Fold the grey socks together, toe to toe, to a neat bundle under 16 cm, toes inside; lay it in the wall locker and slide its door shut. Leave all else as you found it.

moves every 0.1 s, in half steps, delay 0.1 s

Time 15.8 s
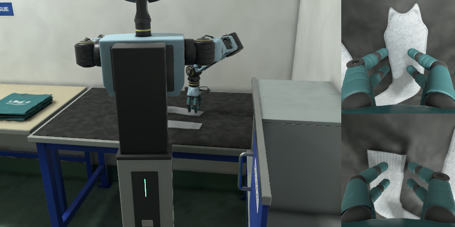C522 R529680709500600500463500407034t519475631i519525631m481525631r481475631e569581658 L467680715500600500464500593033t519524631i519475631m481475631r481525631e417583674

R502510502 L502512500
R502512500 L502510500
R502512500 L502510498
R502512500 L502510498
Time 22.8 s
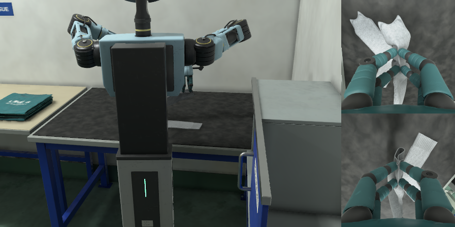C522 R518646694500600500511500401000t519493632i519509632m481507632r481492632e576565652 L459646688500600500489500599000t519507632i519491632m481497631r481512630e393557668

R504520498 L504520498e514506506
R510542496500502500500 L510542496500498500500
R516562484500506500500 L512562486500486500500
R519572472502512500500 L509572472500472500500
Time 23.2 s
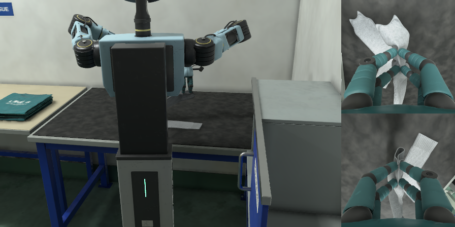C522 R519648694500600500511500401000t519493632i519509632m481507632r481492632e576566652 L460648687500600500489500599000t519507632i519491632m481497631r481512630e394558669

R519574460502518500500 L505576460502460500500
R517574450502520500500 L503576448502454500500
R517572446500520500500 L503574442502454500500
R517570440500520500500e520542484 L505570438500456500500
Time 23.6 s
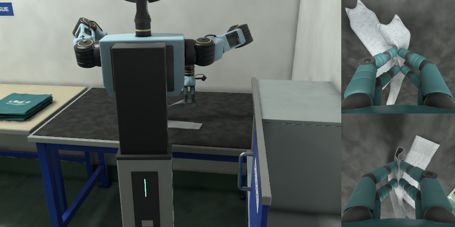C522 R522660689500600500503500400000t519493632i519509632m481507632r481492632e578571651 L461660683500600500471500596000t519507632i519491632m481497631r481512630e398562671

R517566436500518500500 L509568436500458500500
R515564434500518500500 L511564432500460498500e518552510
R515562430500516500500e523548472 L513562430500462500500e512566508
R513558432500516500500e523548470 L513558430500464498500e498582504
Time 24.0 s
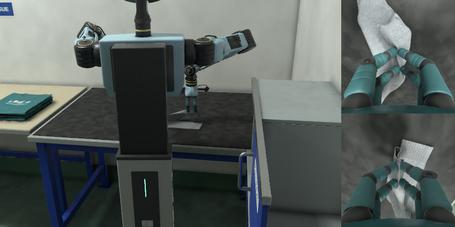C522 R525671680500600500493500400000t519493632i519509632m481507632r481492632e582577648 L462671673500600500450500586000t519507632i519491632m481497631r481512630e403568673

R511550438500514500500 L511550436500468500500e494584500
R509542448500510500500 L509542446500474498500e488580494
R505528464500508500500 L505528466500482498500e490556494
L502514482
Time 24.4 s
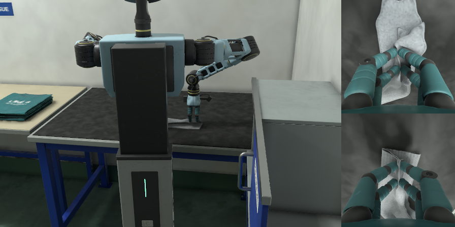C522 R527680670500600500485500401000t519493632i519509632m481507632r481492632e585583643 L464680663500600500435500576000t519507632i519491632m481497631r481512630e403581673

hold
hold
hold
hold
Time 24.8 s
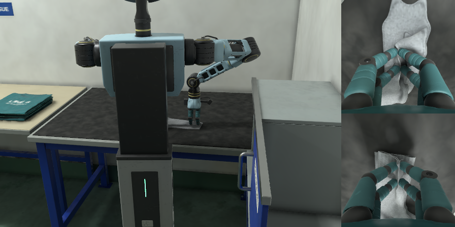C522 R527682668500600500483500401000t519493632i519509632m481507632r481492632e585584642 L465682661500600500432500573000t519507632i519491632m481497631r481512630e402585673

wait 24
L500498498500500502500
L500494500494500508500
L502486500486500516500
L502480502478500524500
L504474502475500531500
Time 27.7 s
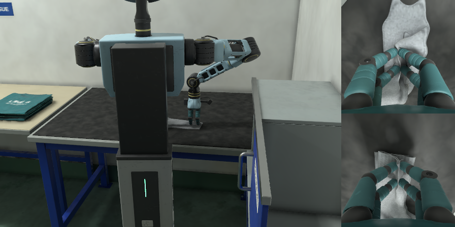C522 R527682668500600500483500401000t519493632i519509632m481507632r481492632e585584642 L465681661497600497432500573000t519507632i519491632m481497631r481512630e403584673

L504472502471500535500
L506472502471500535500
L506472502471500535500
L506472500471500535500
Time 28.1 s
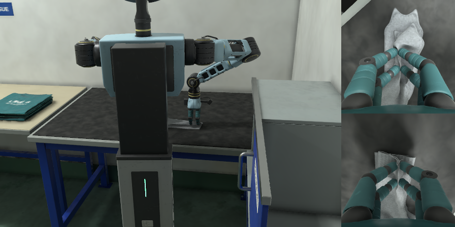C522 R527682668500600500483500401000t519493632i519509632m481507632r481492632e585584643 L465677661480596483432498573000t519507632i519491632m481497631r481512630e411584674

L504474500473500533500
L504476500477500526500
L502484498484500518500
hold
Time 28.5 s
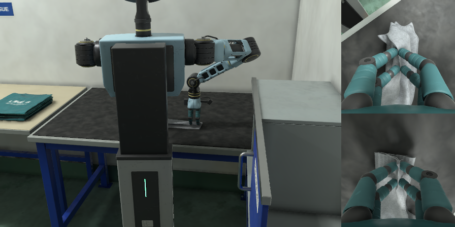C522 R527682668500600500483500401000t519493632i519509632m481507632r481492632e585584643 L466673662463588469432497573000t519507632i519491632m481497631r481512630e419587673

hold
hold
hold
hold
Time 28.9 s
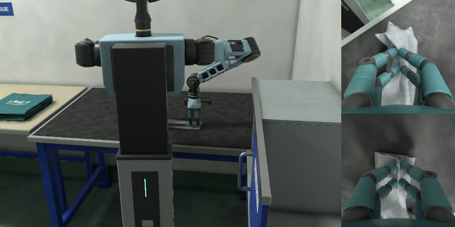C522 R527682668500600500483500401000t519493632i519509632m481507632r481492632e585584643 L466672661459585466432497573000t519507632i519491632m481496631r481512630e422587673

hold
L498500500
L496502500
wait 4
R494498498 L492502500500510500500
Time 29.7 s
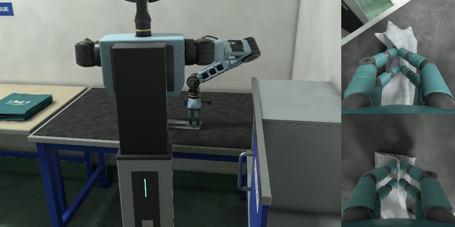C522 R527682668500600500483500401000t519493632i519509632m481507632r481492632e585584642 L466672662459585466432497573000t519507632i519491632m481496631r481512630e422588673

R490498496 L486506502500524500500
R484500496 L478510504500536498500
R480500496 L476512504502542498500
R480500496 L476518502502542496500
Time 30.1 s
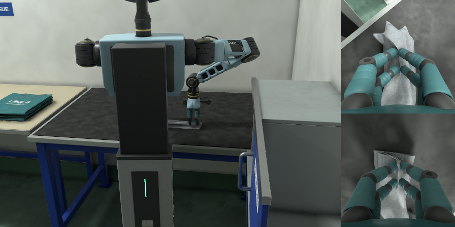C522 R526682668500600500483500401000t519493632i519509632m481507632r481492632e585585643 L464673662456585471442497581000t519507632i519491632m481497631r481512630e422587673

R484498496 L480524498504534494500
R496498498 L490534490508516486500
R506498498 L502538482514496478500
R512498500 L506530484517482470500
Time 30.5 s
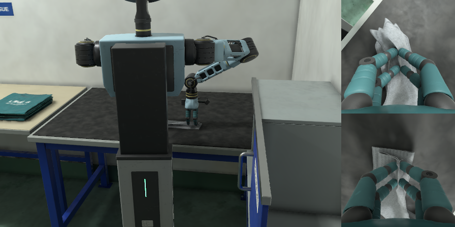C522 R524682668500600500483500401000t519493632i519509632m481507632r481492632e584585645 L461677662456587480455497590000t519507632i519491632m481497631r481512630e422587673

R512498500 L508518488521476466500
R510498500 L506508494523474462500
R508500500 L506504496523476462500
R506500498 L504502496523476462500
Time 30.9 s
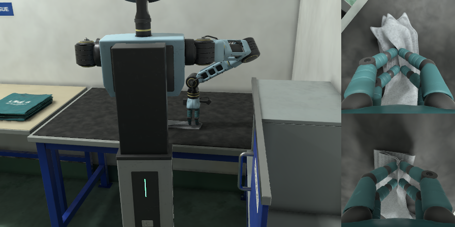C522 R526682668500600500483500401000t519493632i519509632m481507632r481492632e585585643 L463681661474596487445496583000t519507632i519491632m481497631r481512630e414587673

R506500498 L504502494521476464500
L504500494519480468500
L504500496515482472500
Le462510493
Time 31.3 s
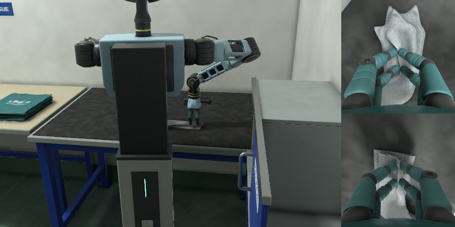C522 R527682668500600500483500401000t519493632i519509632m481507632r481492632e585585642 L464681661494600497434499575000t519507632i519491632m481497631r481512630e405585673

L500500498506494490500
hold
hold
hold
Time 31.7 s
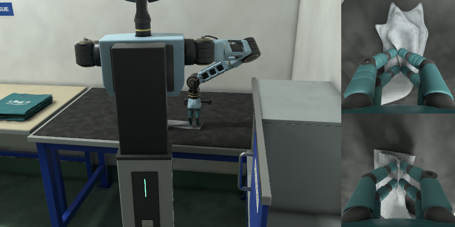C522 R527682668500600500483500401000t519493632i519509632m481507632r481492632e585585642 L465682661500600500432500573000t519507632i519491632m481497631r481512630e400586672

R498498498
Ri500481491r500518491 L500498496m500515492r500485494
R500494494t500502498i500492496m500493495r500506496 L500496494t500496497i500510494m500505496r500493497
R500492490t500481501i500516500m500517500r500483501 L502492488t500512499i500492498m500487500r500508500
R502488482t500472500i500532499m500533499r500467500 L502488482t500520500i500479499m500474501r500518501
R502484476t500467499i500535499m500536499r500464499 L502486478t500524500i500476500m500472501r500521501
